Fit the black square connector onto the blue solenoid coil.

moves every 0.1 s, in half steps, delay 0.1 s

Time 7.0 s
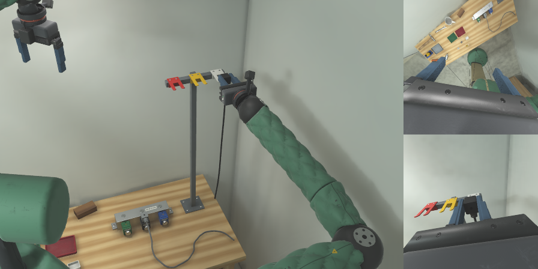C540 R524713576464505593593500536028e596723409 L397668520500600500591500459110e289621451

R476594445468498487500e504434482
R469602452468500487500e497450497
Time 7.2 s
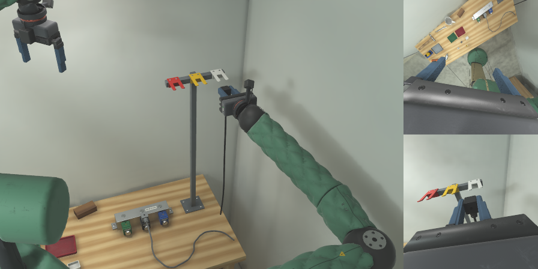C540 R523722568464516592593500536028e598716404 L397668519500600500591500459110e289621451

R465602459470500487500 L497498500
R465602462472500489500
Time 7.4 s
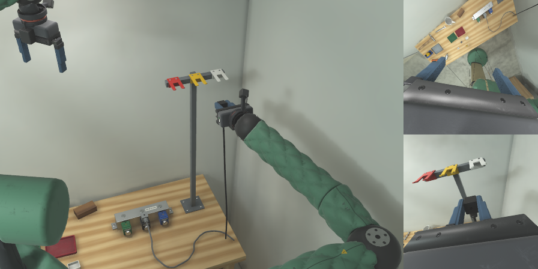C540 R520733563465528590593500536028e598712402 L397668520500600500591500459110e289621451

R463602463472500489500e487486527
R462600465472500489500
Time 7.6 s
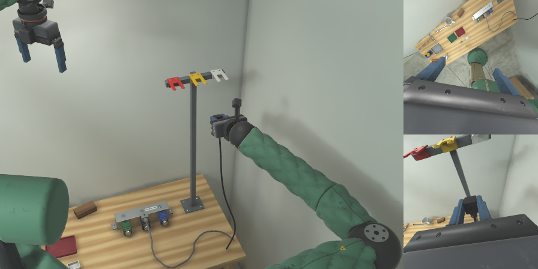C540 R516745559467539586593500536028e598711402 L397669520500600500591500459110e289621451

R460600469473500490500 L500496494
R460600472475500491500e480504545
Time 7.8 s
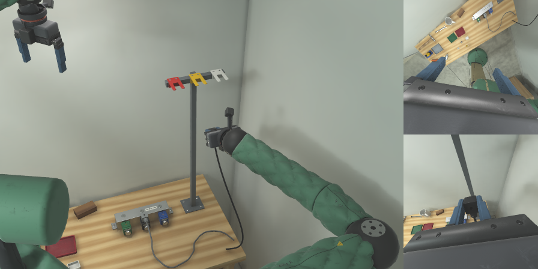C540 R512756556469549581593500536028e597710405 L397669520500600500591500459110e289621451

R462600476475500491500
R463598477473500490500
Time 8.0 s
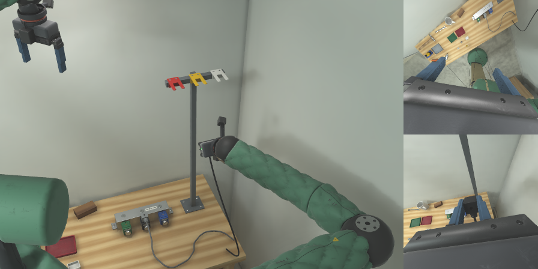C540 R508768553471558576593500536028e595711409 L397668520500600500591500459110e289621451

R460602477473500490500e470510558
R460600480476500490500e467514561
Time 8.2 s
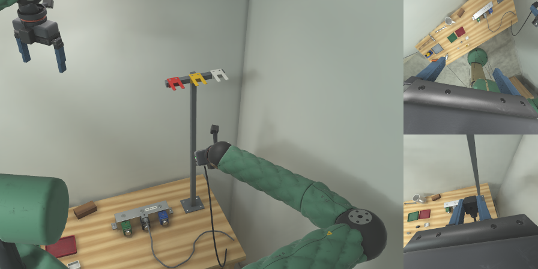C540 R504779550473566570593500536028e593712414 L397669520500600500591500459110e289621451

R460600480476500490500e462520566
R462598482475500489500e459518566
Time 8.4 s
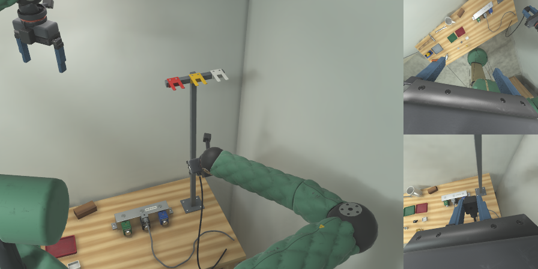C540 R500791549475573563593500536028e590713420 L397669520500600500591500459110e289621451

R463598483473500490500e455524571 Le514496514
R463598486475500491500e450530572
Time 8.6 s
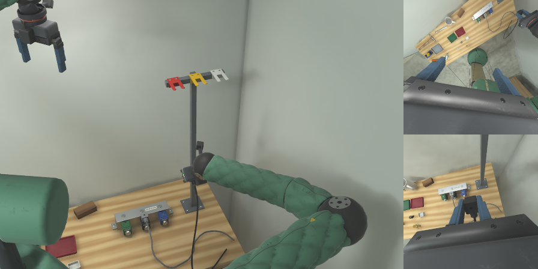C540 R495802547479580556593500536028e586715426 L397669520500600500591500459110e289622451

R462598487476500490500e445532572 Le514490517
R463604486475500489500e442542572
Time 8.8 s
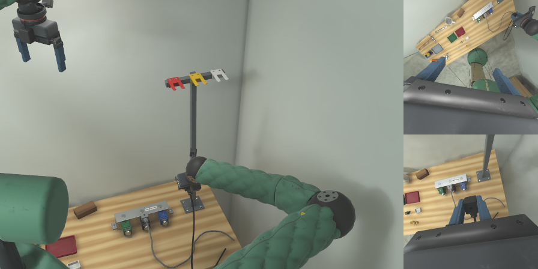C540 R491813546481586548593500536028e581717433 L397668520500600500591500459110e289620451

R465600490473500490500e435544573
R466592494473500490500
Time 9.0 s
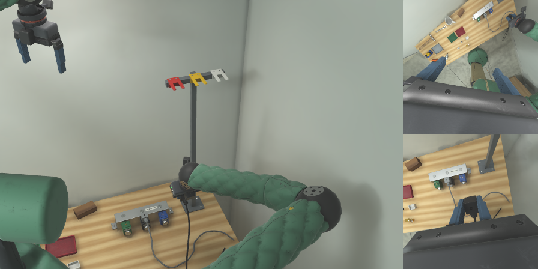C540 R487826544485591539593500536028e575722440 L396669520500600500591500459110e289621451

R465600493472500489500
R469592497475500489500e425560563
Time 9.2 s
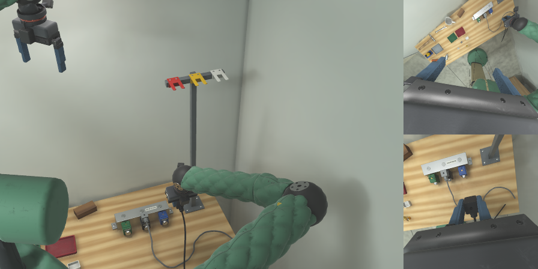C540 R483837544488595529593501536028e568726448 L397669520500600500591500459110e289621451

R472586497476500490500e425556558
R476574499479500490500e429554551
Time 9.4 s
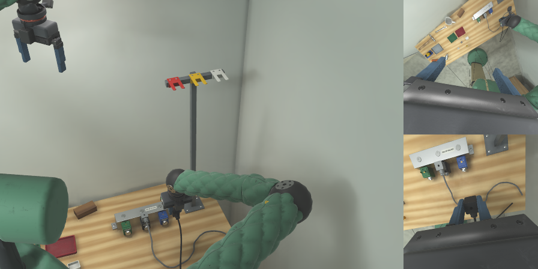C540 R479847544493598519593500536028e561731454 L397668520500600500591500459110e289621451

R480562500480500491500e435554542
R484548501484500493500e443548531
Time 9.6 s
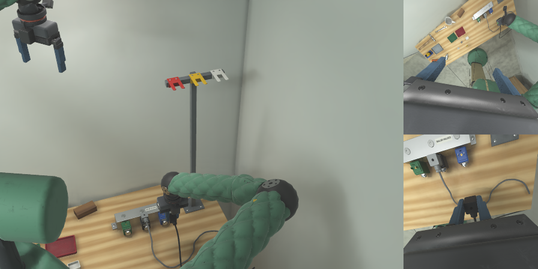C540 R477856544496599510593500536028e554736459 L397669520500600500591500459110e289621451

R490532501489500494500e453538524
R494524500492500497500e465532518
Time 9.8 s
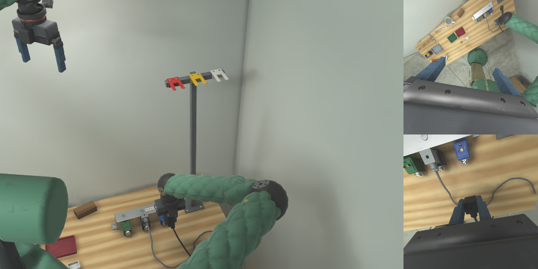C540 R475862545499600504593500536028e548740462 L397668520500600500591500459110e289621451

R499510499
R501500499
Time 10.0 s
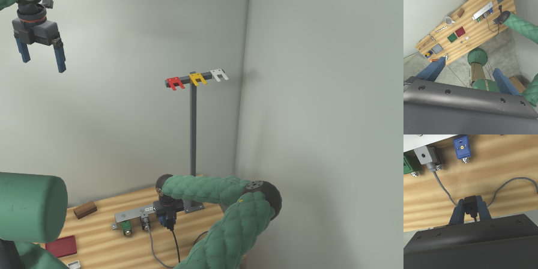C540 R474865545500600501593500536028e545743464 L397669520500600500591500459110e289621451

R501496499
hold
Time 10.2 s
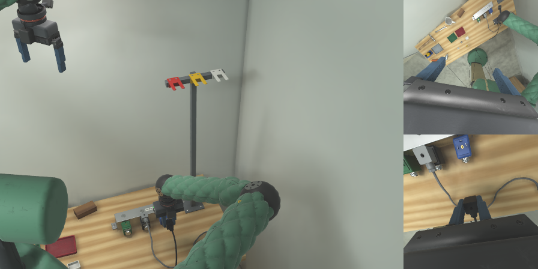C540 R474866545500600500593500536028e545743464 L397668520500600500591500459110e289621451

hold
hold
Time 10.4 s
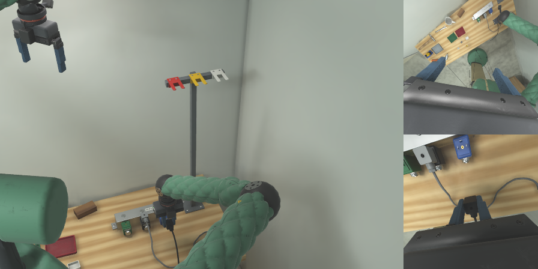C540 R474866545500600500593500536028e545743464 L397668520500600500591500459110e289621451

hold
hold
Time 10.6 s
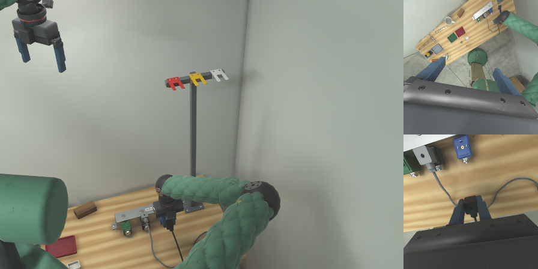C540 R474866545500600500593500536028e545743464 L397669520500600500591500459110e289621451

R503496497
hold
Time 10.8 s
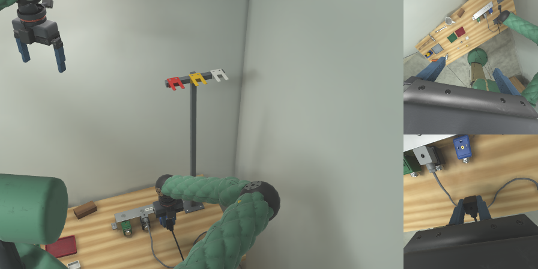C540 R474866545500600500593500536028e545743464 L397669520500600500591500459110e289621451

hold
hold
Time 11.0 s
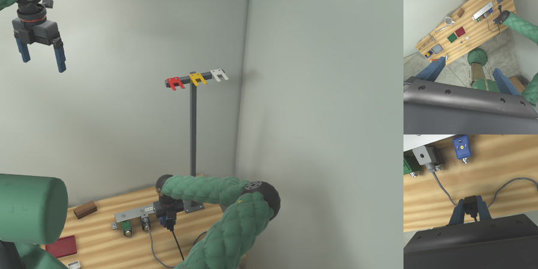C540 R474866545500600500593500536028e545743464 L397669520500600500591500459110e289621451

hold
hold
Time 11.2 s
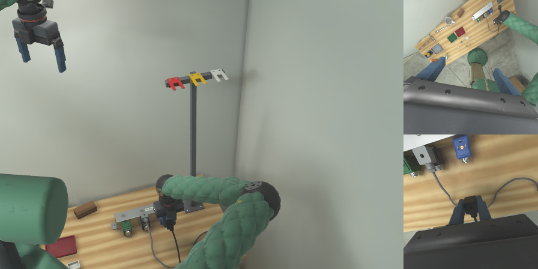C540 R474866545500600500593500536028e545743464 L397669520500600500591500459110e289621451

hold
hold
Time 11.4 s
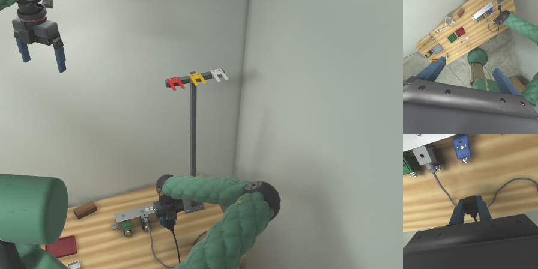C540 R474866545500600500593500536028e545743464 L397669520500600500591500459110e289621451

hold
hold
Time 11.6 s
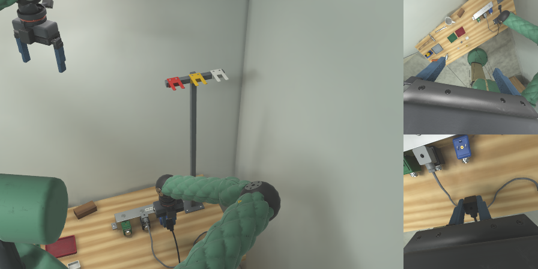C540 R474866545500600500593500536028e545743464 L397669520500600500591500459110e289621451

hold
hold
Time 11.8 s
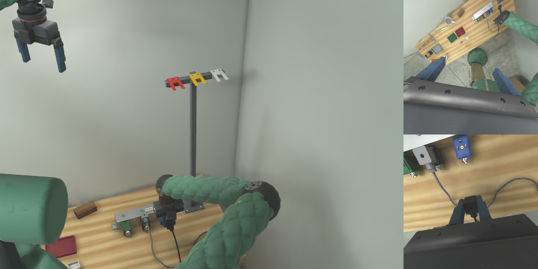C540 R474866545500600500593500536028e545743464 L397669520500600500591500459110e289621451

hold
hold
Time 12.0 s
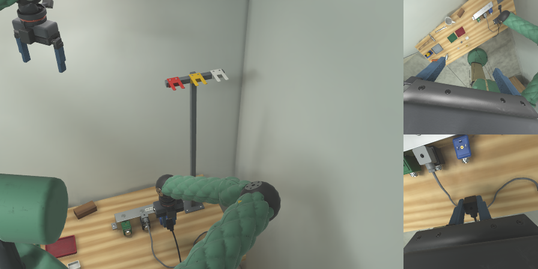C540 R474866545500600500593500536028e545743464 L397669520500600500591500459110e289621451

hold
hold
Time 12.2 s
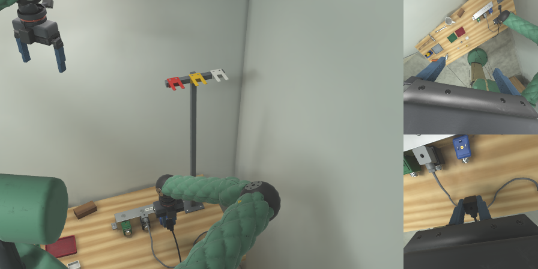C540 R474866545500600500593500536028e545743464 L397669520500600500591500459110e289621451

hold
hold
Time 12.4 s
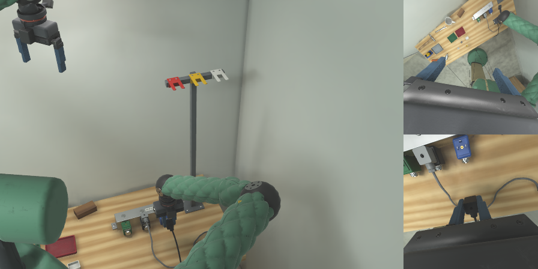C540 R474866545500600500593500536028e545743464 L397669520500600500591500459110e289621451

hold
hold
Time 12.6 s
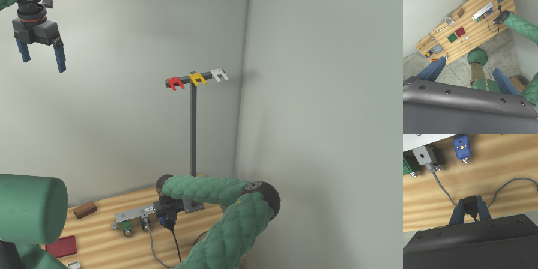C540 R474866545500600500593500536028e545743464 L397669520500600500591500459110e289621451

hold
hold
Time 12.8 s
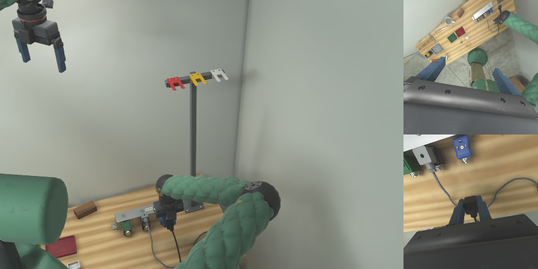C540 R474866545500600500593500536028e545743464 L397669520500600500591500459110e289621451

hold
hold
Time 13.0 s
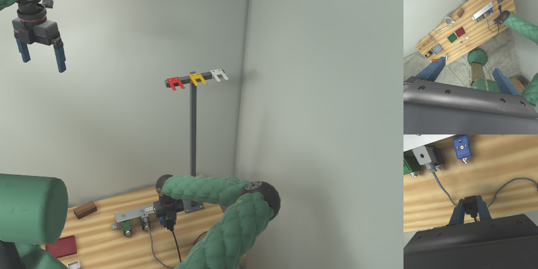C540 R474866545500600500593500536028e545743464 L397669520500600500591500459110e289621451

hold
hold
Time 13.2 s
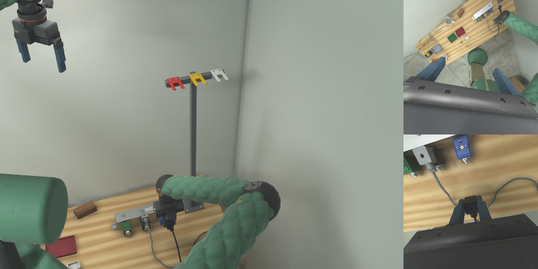C540 R474866545500600500593500536028e545743464 L397669520500600500591500459110e289621451

hold
hold
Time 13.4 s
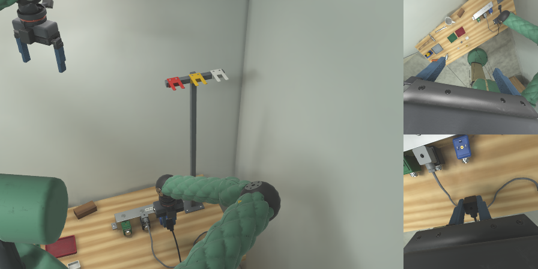C540 R474866545500600500593500536028e545743464 L397669520500600500591500459110e289621451

hold
hold
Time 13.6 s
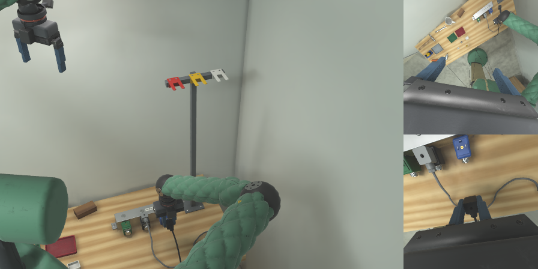C540 R474866545500600500593500536028e545743464 L397669520500600500591500459110e289621451

hold
hold
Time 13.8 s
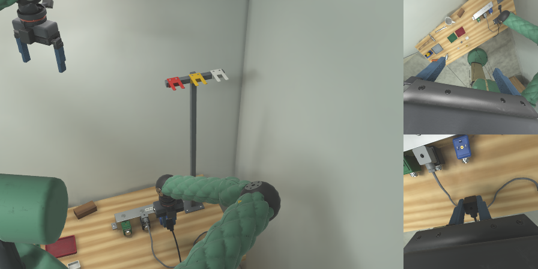C540 R474866545500600500593500536028e545743464 L397669520500600500591500459110e289621451

hold
hold
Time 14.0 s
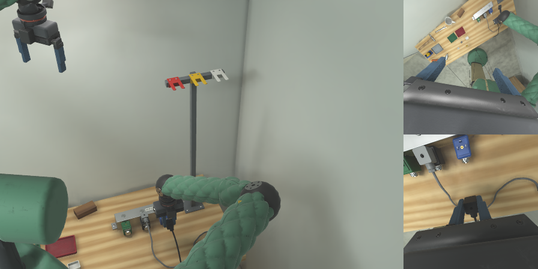C540 R474866545500600500593500536028e545743464 L397669520500600500591500459110e289621451

hold
hold
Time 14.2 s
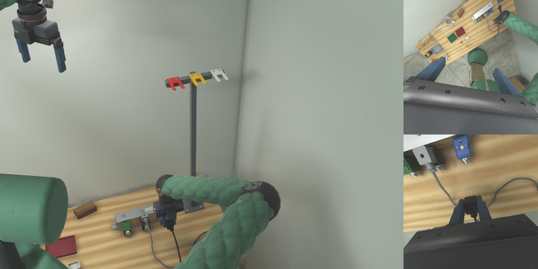C540 R474866545500600500593500536028e545743464 L397669520500600500591500459110e289621451

hold
R494502517499502499500
R487508538
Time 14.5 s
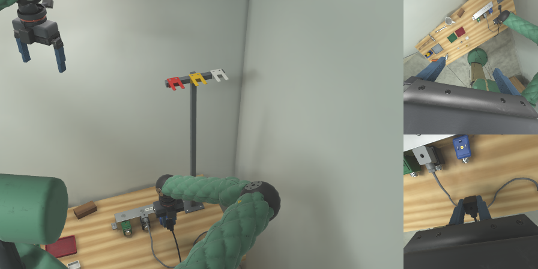C540 R474866545500600500593500536028e545743464 L397669520500600500591500459110e289621451

R480514557
R479518569e422546532
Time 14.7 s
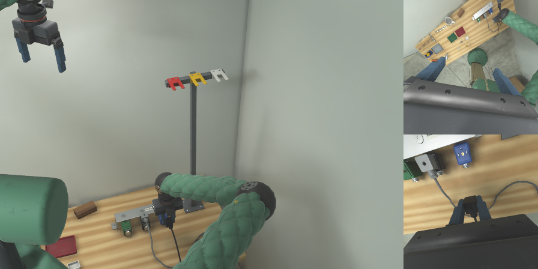C540 R472867550500600499594500535028e541746466 L397668520500600500591500459110e289621451

R477518571e414546532
R479514564e418546525
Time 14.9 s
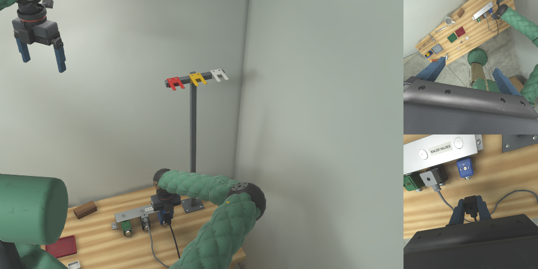C540 R470870558500600499594500535028e534749469 L397669520500600500591500459110e289621451

R482512549e426544520
R487514535500500500500e432542517
